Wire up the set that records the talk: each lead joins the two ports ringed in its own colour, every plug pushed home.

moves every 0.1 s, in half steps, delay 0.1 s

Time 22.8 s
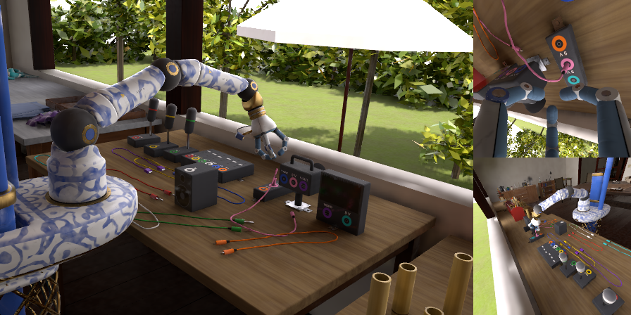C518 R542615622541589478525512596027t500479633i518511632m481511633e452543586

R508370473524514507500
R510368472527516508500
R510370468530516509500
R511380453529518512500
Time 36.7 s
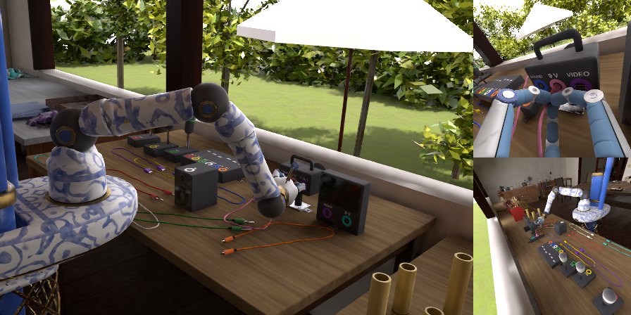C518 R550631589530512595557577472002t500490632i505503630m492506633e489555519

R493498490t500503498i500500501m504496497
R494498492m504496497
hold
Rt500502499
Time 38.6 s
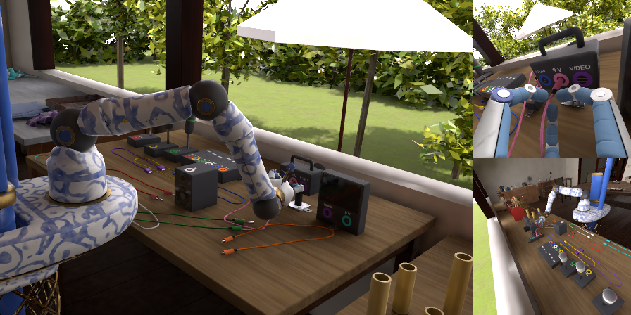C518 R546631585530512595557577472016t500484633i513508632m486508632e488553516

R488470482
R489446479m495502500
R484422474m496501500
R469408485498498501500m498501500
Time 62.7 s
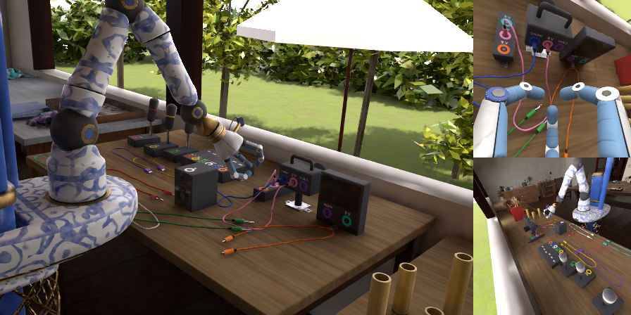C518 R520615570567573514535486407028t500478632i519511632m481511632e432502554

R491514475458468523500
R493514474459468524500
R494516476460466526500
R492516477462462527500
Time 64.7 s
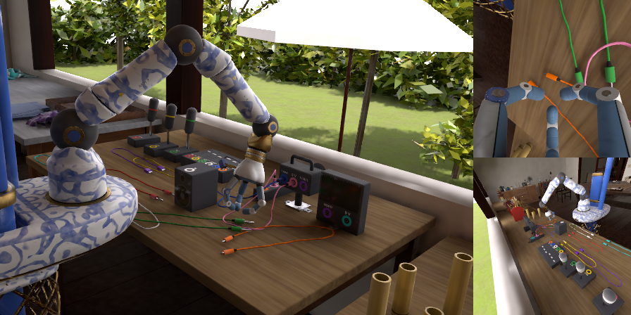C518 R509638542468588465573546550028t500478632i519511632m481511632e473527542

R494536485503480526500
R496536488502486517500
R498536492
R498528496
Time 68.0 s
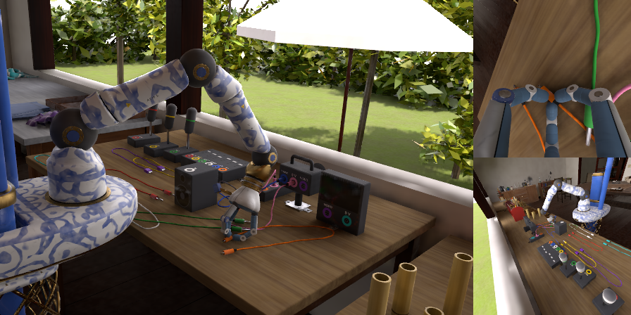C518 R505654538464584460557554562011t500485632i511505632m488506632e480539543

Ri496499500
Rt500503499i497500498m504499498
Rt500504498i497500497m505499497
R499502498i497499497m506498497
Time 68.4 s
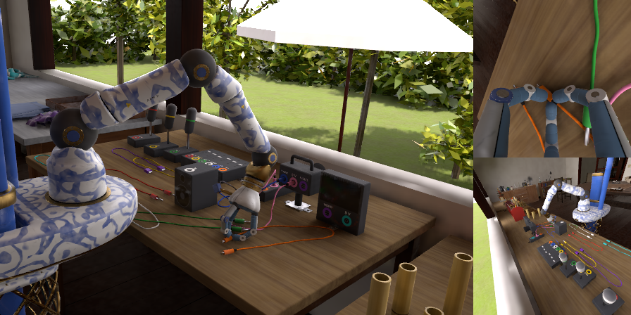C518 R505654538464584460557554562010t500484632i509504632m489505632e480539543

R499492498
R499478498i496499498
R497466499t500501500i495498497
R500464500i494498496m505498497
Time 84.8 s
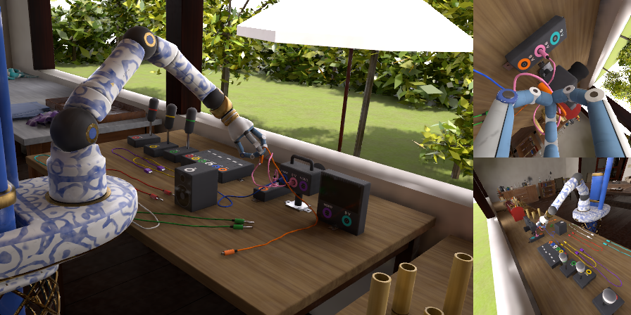C518 R529616617568570479567429480002t500492629i509503632m491503632e434527586

R442470502
R417482506500502500500
R409494521499502498500
R411506541
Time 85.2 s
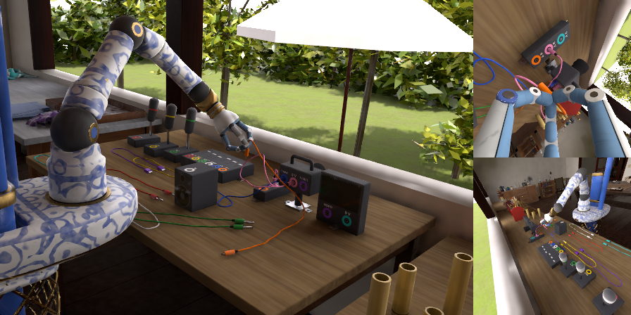C518 R513612619569570479567428480002t500492629i509503632m491503632e424521585

R428518566499502498500
R452524585
R469532594
R477538596501500497500
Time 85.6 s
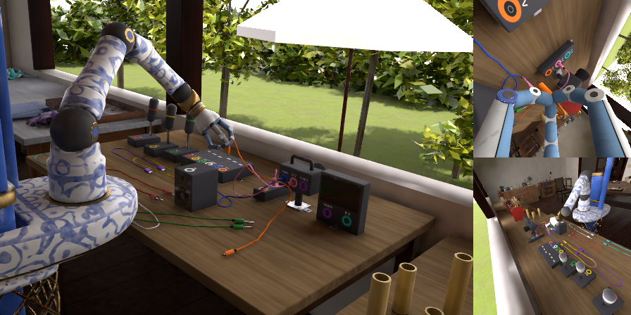C518 R500617637569569478566427480002t500492629i509503632m491503632e419530593

R484544585
R488548570
R493546547
R497536524
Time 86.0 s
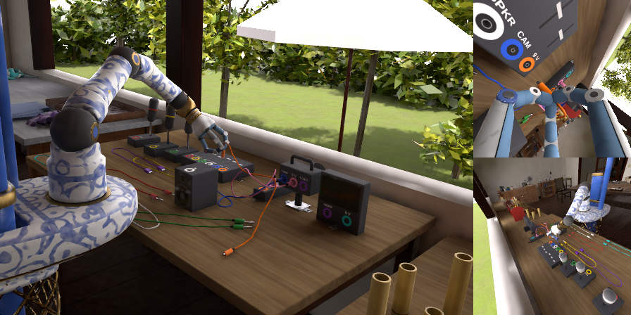C518 R497627652570568478565427479002t500492629i509503632m491503632e421547602

R499518507
hold
R502500499
hold
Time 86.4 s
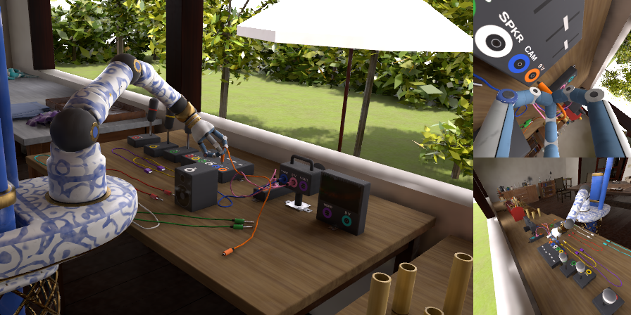C518 R497630653570568478565427479002t500492629i509503632m491503632e421549602

hold
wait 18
R497504499
R497508499499500498500
R499510498
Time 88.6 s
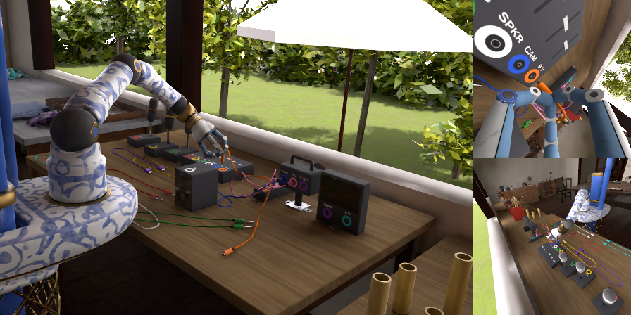C518 R497631653570568478565427479002t500492629i509503632m491503632e421550603

R500510500501500497500
hold
hold
hold
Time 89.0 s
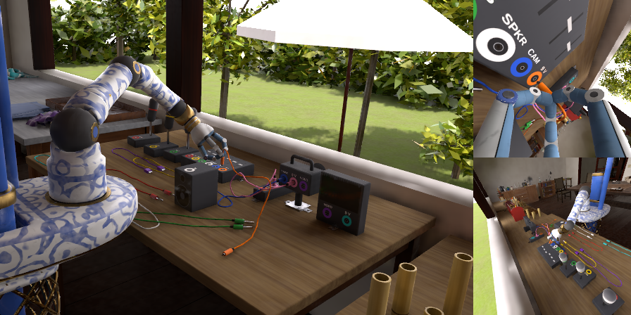C518 R497632653571567478564426479002t500492629i509503632m491503632e420551603

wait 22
R500504500
R498508501
R500508500
R499508498
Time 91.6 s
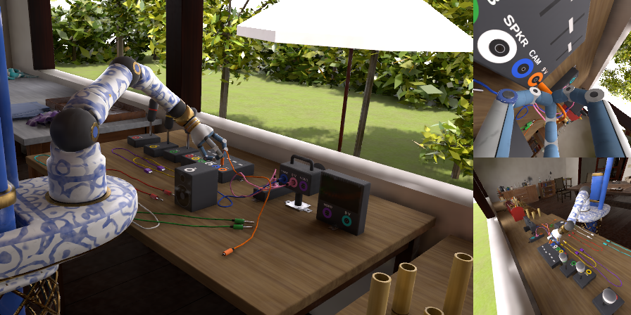C518 R497633653571567478564426479002t500492629i509503632m491503632e420552603

R501506497
R503504496
R504502495
R503502496
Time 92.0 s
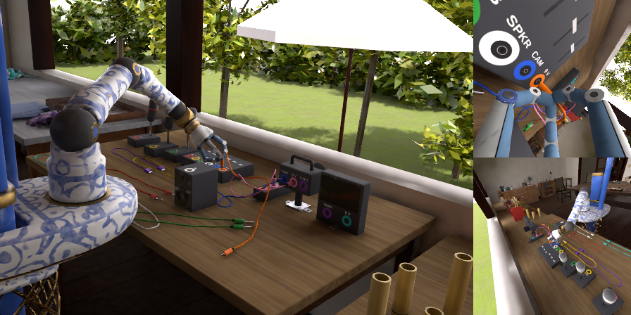C518 R497635652571567478564426479002t500492629i509503632m491503632e420552603

R502504499
R500506500
R498508501
R498510501
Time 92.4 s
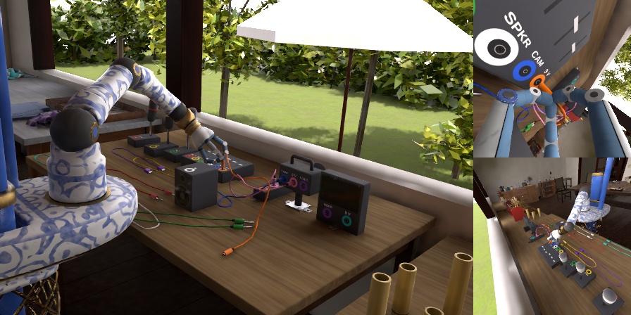C518 R498636652571567478563426479002t500492629i509503632m491503632e420553604

R498508501
Rt500503499
hold
hold
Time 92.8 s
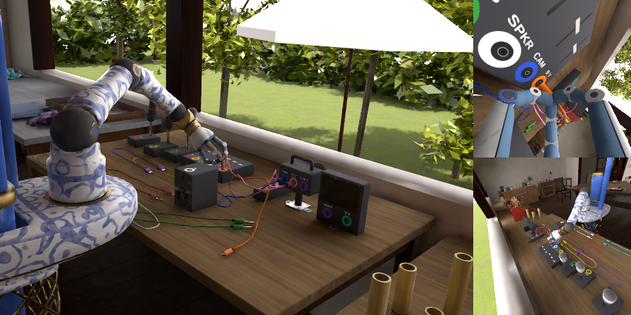C518 R497636652571567478563426479002t500493629i509504632m491503633e420553604

R502506499501500506500i488494491
R502506499503500514500
R502508499507500521500m512494491
R502508499509500525500
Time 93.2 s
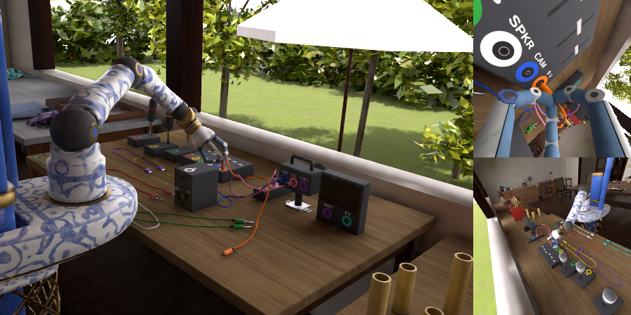C518 R497636653565573480570432477002t500493629i509504632m491504633e424550602

R504508498508500528500
R503510501507500526500
R503512501505500522500
R500514500504500516500
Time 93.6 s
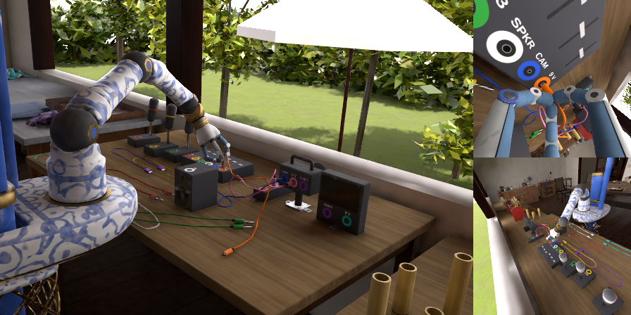C518 R498637653551584484580446474002t500493629i509504632m491504632e432547599

R500522500
R499530498500500504500
R497538499e513516502
R499540498
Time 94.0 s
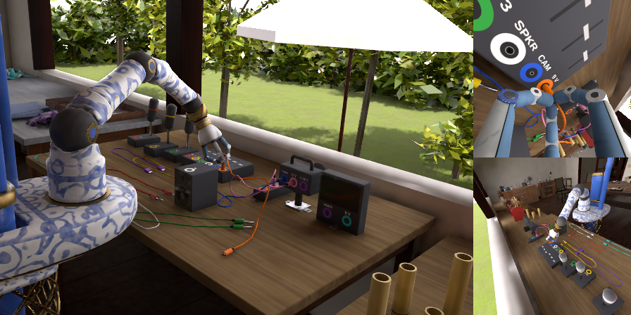C518 R497638653549586486582449474002t500494628i509505631m491505631e434547598

R502546499
R504552498t500500502i490494496m511494496
Rt500497504i493495499m507495499
hold
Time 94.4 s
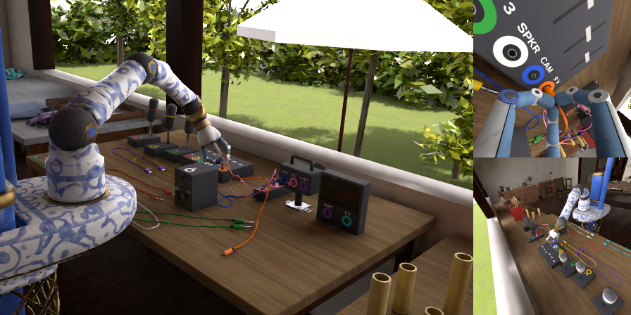C518 R497639653549586486582449473004t500495627i509508629m490508629e434548599

R505506504498500501500
hold
hold
hold
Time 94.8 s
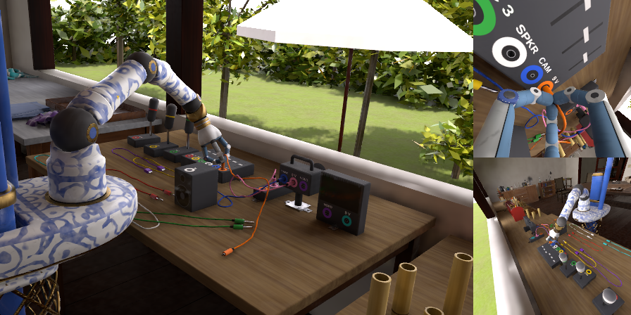C518 R497638654549586486582449474003t500493630i508505632m489506632e434547598

hold
R503510501t500499501
hold
R502508499m509496497
R502506499i494496496
R502504499t500501500i493496496m510496496
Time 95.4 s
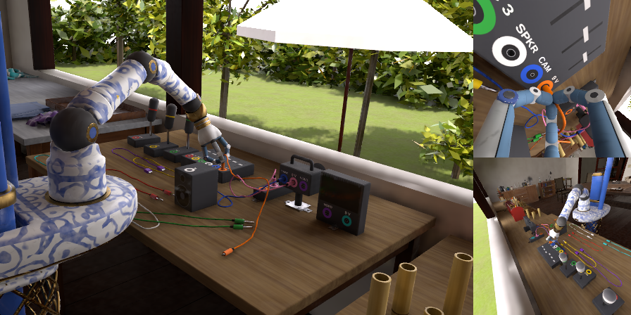C518 R497638653549586486582449474003t500492630i508504632m490505632e434547598

Ri492496495m510495495
R500508500t500502499i491496494m511495494
R500510500t500503498i490496493m511495493
Ri489495493m512495493
Rt500504498i488495492m513494492
Rt500504497i488494491
hold
Rt500503498i489495492m512494492
R503506501t500501499i491496494m510495494
R502500499i492497495m509496495
R500494500t500500501i493497496m508497496
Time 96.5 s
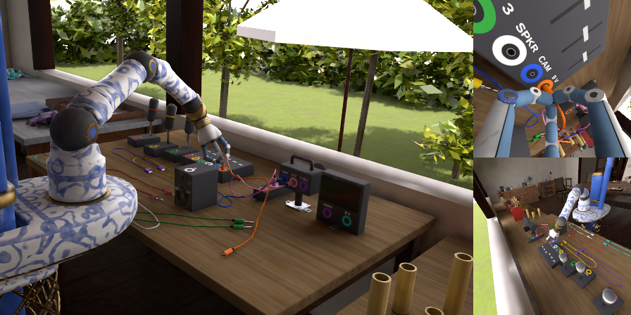C518 R497638653549586486582449474002t500492630i508503633m490504632e434546598

R500490500502500499500i494498496
Ri494499497m507498497
Ri494499497
hold
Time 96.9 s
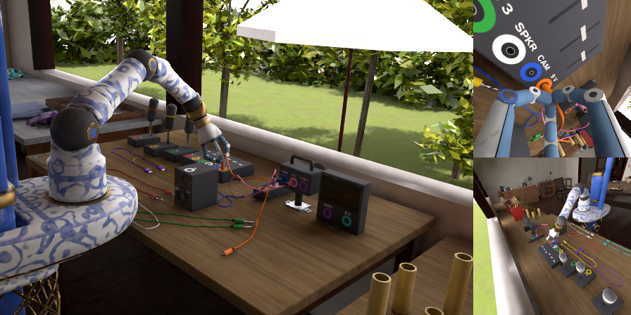C518 R497637653549586486582449474002t500491631i508502633m491502634e433545598

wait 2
Rt500500499i495500497m506500497
Rt500497500i499502498m502502497
Rt500494501i504505499m498505498
Rt500494501i505506499m496505498
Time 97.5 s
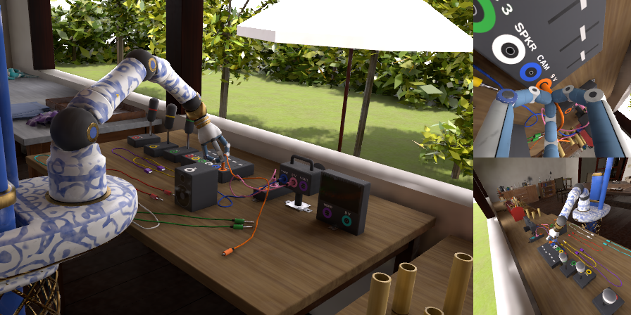C518 R497637653549586486582449474006t500489632i509504633m490504633e433545598

Ri506505500m495505500
Ri503502500
Rm499501500
hold
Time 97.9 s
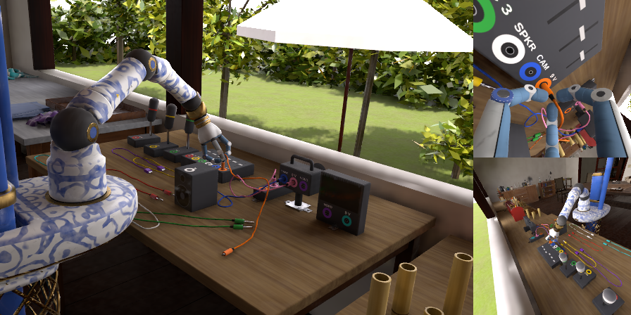C518 R497636653549586486582449474016t500485632i514508632m486508633e433545598

R499490498t500495500i504502500m496502500
R495472498t500494500i505503500
R492450493498498501500
R492430481496496505500m498501500
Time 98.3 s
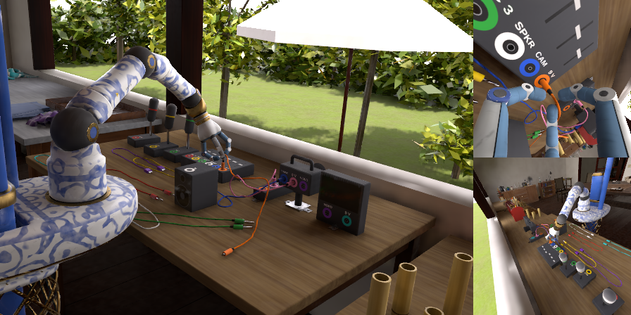C518 R496630653549586486582449474025t500479632i518510632m482510633e432541596

R496416463491494509500m499501500
R502414436488490516500
R506428410485486519500
R511450385483482523500
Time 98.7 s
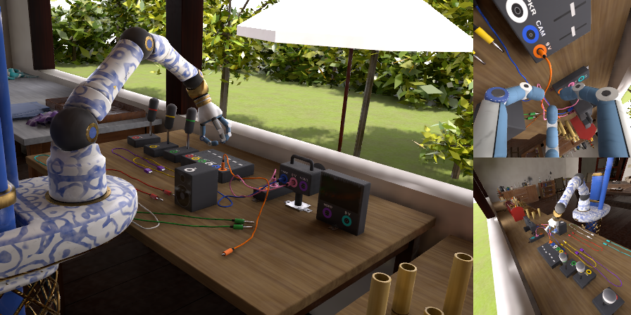C518 R496613639542589483588456485027t500478632i519511632m482511633e434525585

R512474374480480527500
R513490371479478529500
R513498368480476531500
R513500368481474533500
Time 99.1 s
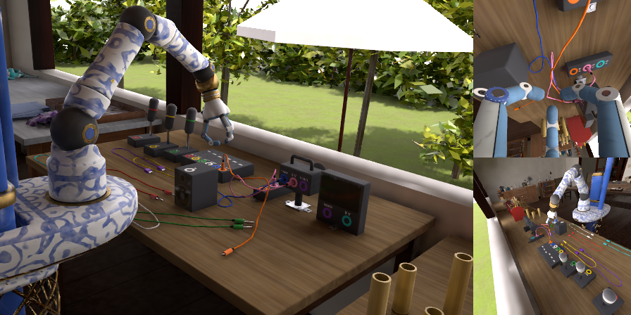C518 R499609611527593477596474507027t500478632i519511632m482511633e438512569

R512500366482472534500
R512502366483472536500
R513502368486472537500
R513502368487472539500
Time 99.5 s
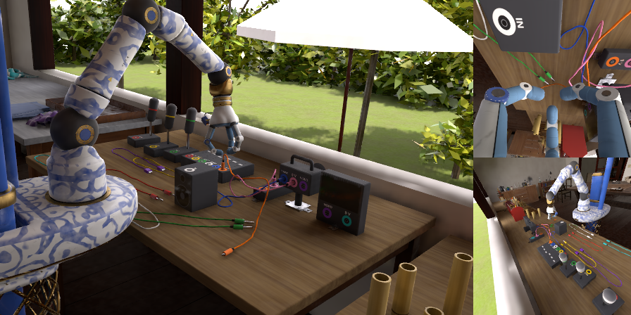C518 R501610582509595470595501530027t500478632i519511632m482511633e444507555

R513502368489472538500e534496445
R513502368492472536500
R513508368493474538500
R512518374495476537500
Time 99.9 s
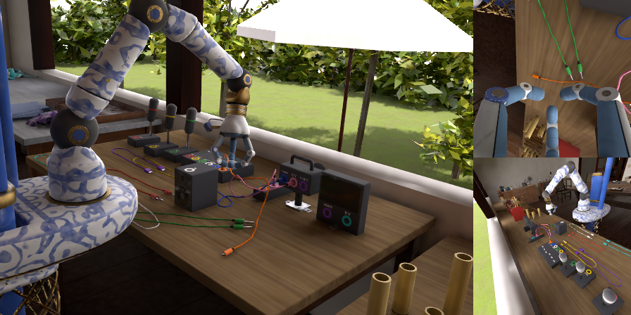C518 R504610552489592464582529549027t500478632i519511632m482511633e451507544

R511540381497476533500
R509568398498478530500
R508590418499482528500
R509606441500484525500
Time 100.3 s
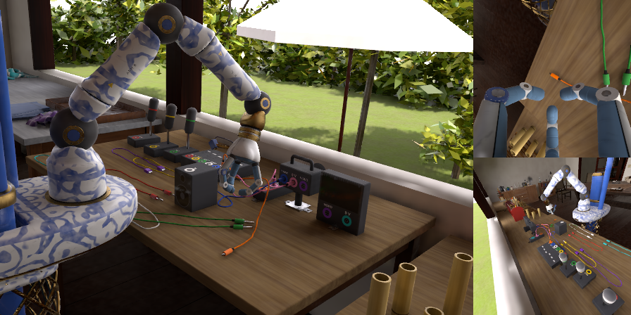C518 R506624529473587460564548561027t500478632i519511632m482511633e464516538

R506604460501486520500
R501594472500490513500
R500572484501494506500
R501552493501496502500
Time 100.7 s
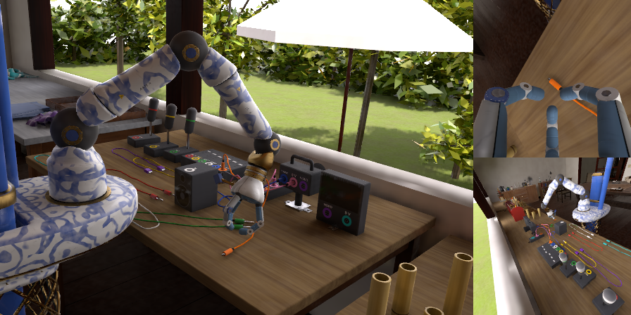C518 R506645523466584458553554565027t500478632i519511632m482511633e476530537

R500534496
R500514500
hold
hold
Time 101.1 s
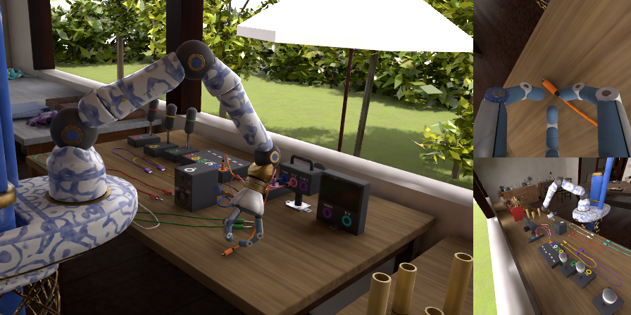C518 R506649522466584458552554566027t500478632i519511632m482511633e478533538

hold
hold
R494510494500502500500
R490520490498504501500
R493520490
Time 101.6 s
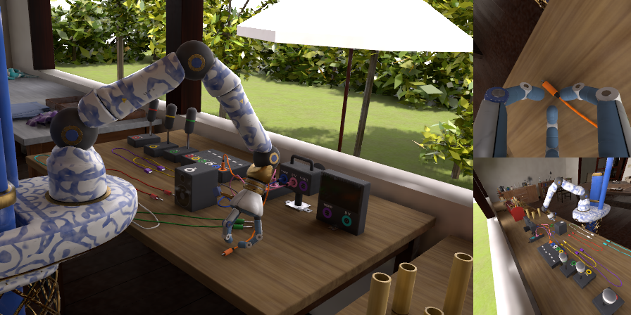C518 R505651521465584458553555565027t500478632i519511632m482511633e479534538

R495518496500502500500
R496516497
R499514498
R499512498
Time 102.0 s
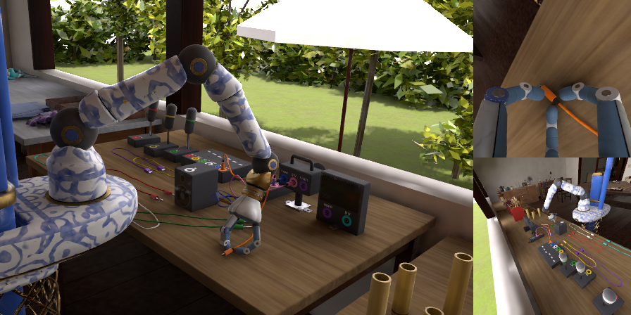C518 R505654521465584458554554565026t500478632i519509631m482509632e480536538

hold
Ri500503502
Rm499504502
Ri500504502
R495508496i500505503
R494506497t500503500i498503502m502502502
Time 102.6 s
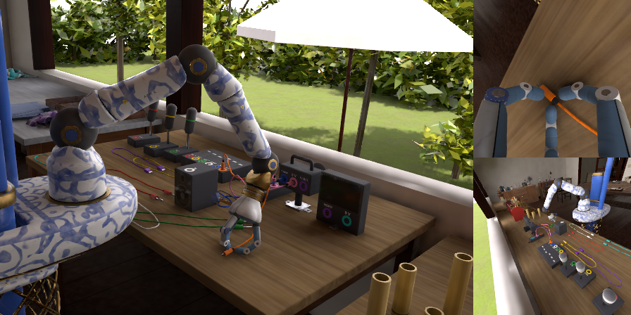C518 R505654521466584459554554565026t500478632i519509632m482509632e480535537

Rt500505500i496500501m504500501
Ri496499501m504499501
Rt500504501i496499501m504499501
Rt500504500i496499500m504499500
